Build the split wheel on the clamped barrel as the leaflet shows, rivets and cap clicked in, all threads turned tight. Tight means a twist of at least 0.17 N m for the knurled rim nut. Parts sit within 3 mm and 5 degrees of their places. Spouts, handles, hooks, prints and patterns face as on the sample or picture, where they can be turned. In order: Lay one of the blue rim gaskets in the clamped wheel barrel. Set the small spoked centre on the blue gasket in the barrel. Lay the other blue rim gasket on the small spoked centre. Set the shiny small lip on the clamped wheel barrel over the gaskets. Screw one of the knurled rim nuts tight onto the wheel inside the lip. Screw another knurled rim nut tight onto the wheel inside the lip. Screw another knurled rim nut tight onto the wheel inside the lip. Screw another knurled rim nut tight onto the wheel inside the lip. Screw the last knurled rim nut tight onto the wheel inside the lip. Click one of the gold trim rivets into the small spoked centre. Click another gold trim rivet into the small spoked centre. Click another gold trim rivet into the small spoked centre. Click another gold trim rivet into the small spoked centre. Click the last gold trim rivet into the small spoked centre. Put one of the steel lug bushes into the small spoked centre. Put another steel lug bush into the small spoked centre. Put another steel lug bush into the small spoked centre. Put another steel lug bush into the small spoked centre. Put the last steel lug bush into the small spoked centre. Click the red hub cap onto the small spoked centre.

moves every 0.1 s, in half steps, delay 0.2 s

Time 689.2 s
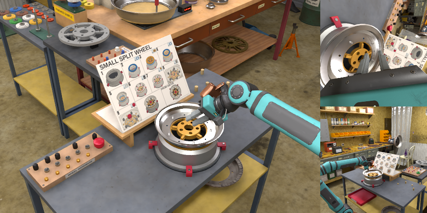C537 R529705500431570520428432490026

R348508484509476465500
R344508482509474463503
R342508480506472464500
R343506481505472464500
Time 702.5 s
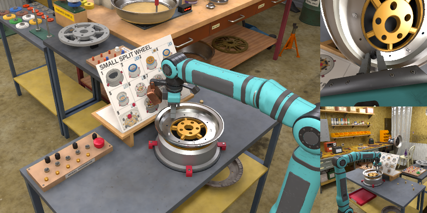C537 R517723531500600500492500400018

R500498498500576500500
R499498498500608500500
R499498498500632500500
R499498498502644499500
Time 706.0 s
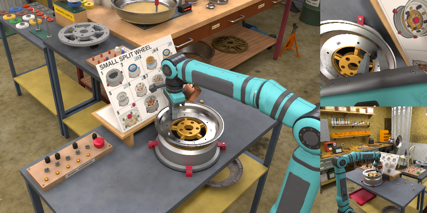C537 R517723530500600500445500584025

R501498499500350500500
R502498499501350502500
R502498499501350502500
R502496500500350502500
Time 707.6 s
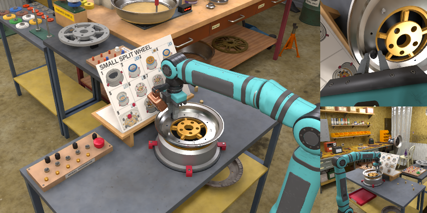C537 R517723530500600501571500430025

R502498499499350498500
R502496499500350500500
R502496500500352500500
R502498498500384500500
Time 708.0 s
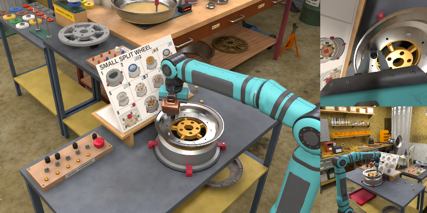C537 R517723530500600500600500506025

R502498499500428500500
hold
hold
hold
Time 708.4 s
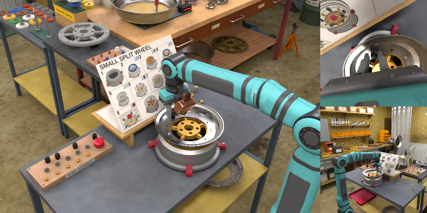C537 R517723530500600500584500554025

R501498498500500500486
hold
hold
hold
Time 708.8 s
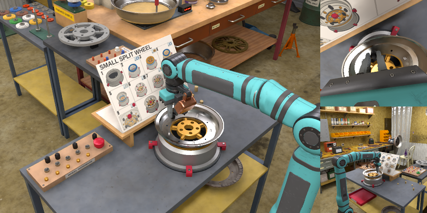C537 R517723531500600500584500555017

R501498498500502500500
R501498498500534500493
R501498498500580500500
R499498497500620500500
R501498498500642500500
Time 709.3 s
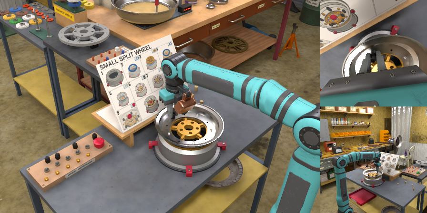C537 R517723531500600500588500548017

R500498498500648500500
R500498498500650500500
R500498498500650502500
R499498498501650502500
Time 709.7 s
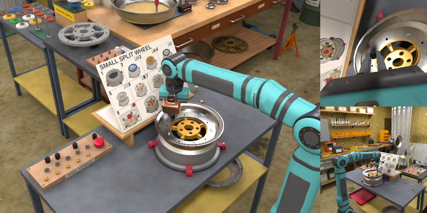C537 R517723531500600500593500464017

R499498498501650502500
R500498497500650500500
R499498497500650500500
R501498498500650500500
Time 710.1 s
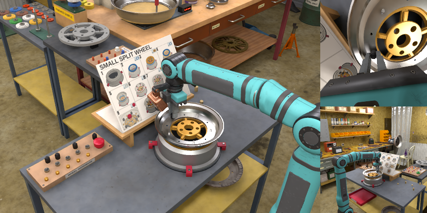C537 R517723531500600500536500407017

R500498498500650500500
R500498498500648500500
R499498498500650500500
R499498498500650500500
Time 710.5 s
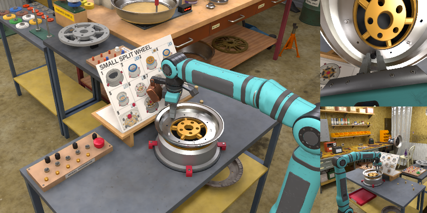C537 R517723531500600500455500411017

R500498497500650500500
R500498497500650500500
R501498498500650500500
R501498498500650500500
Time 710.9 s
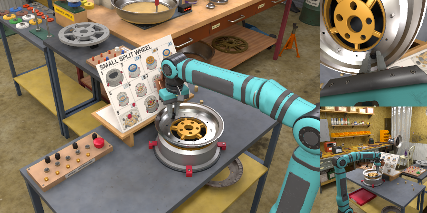C537 R517723531500600500403500474017

R500498498500650500500
R500498498500650500500
R499498498500650500500
R501498497500650500500
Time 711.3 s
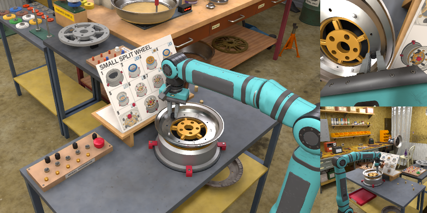C537 R517723531500600500416500554017

R500498497500650500500
R499498497500650500500
R499498497500650500500
R500498498500648500500
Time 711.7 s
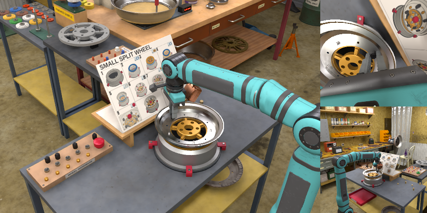C537 R517723531500600500484500599017

R500498498500616500500
R499498498500570500500
R499498498500530500500
hold
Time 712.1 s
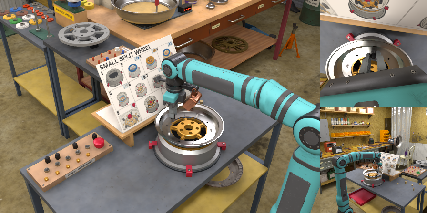C537 R517723531500600500551500586017

hold
hold
R502498499500500500500
hold
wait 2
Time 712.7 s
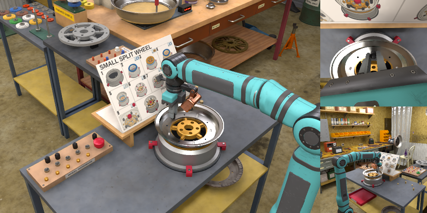C537 R517723531500600500554500584017

R501498497500456500510
R499498498500414500508
R499498498500374500500
R501498497500360500500
R502498498500352500500
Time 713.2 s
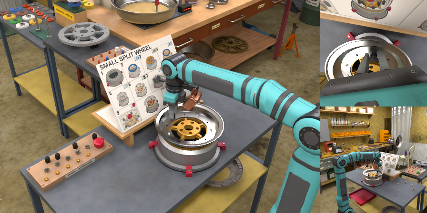C537 R517723530500600500522500598025

R502498498500350500500
R502498498500350500500
R503498499500350500500
R503498499502350501500
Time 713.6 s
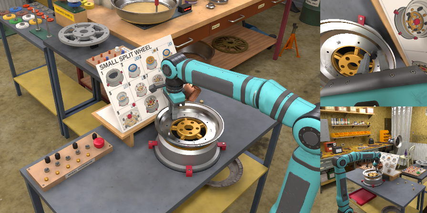C537 R517723530500600500443500582025

R501498499501350501500
R502498499501350502500
R502496499500350500500
R502496500500350500500
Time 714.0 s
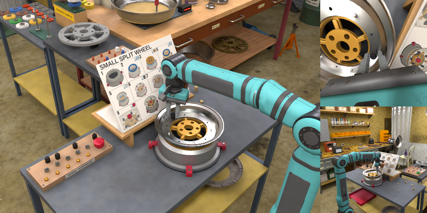C537 R517723530500600500401500513025

R502498498500350500500
R501498498500350500500
R501498498500350500500
R501498498500352500500
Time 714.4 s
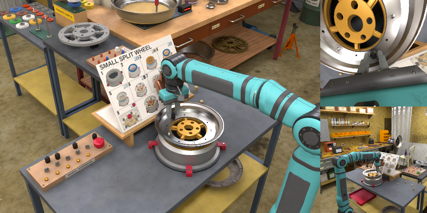C537 R517723530500600500424500435025

R502498499500352500500
R502498499500350500500
R502498500500350500500
R502498500500350500500
